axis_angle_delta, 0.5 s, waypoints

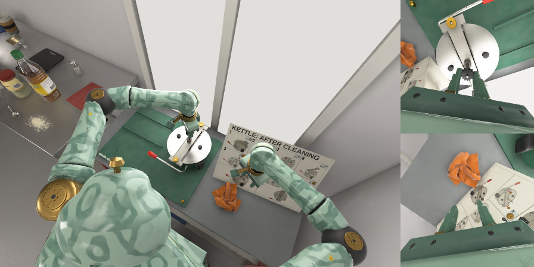R 472 -164 169, 1 0 -100, 48 88 0, 44. L 530 151 189, 0 -1 -100, 58 81 0, 26. Base. Camera 120 -118 966, 47 24 -85, 50 -87 2

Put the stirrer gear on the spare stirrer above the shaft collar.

right position: 0.0 0.0 0.0
left position: 0.0 0.0 -0.4; gripper: 4.0
base: 0.0 0.0 0.0
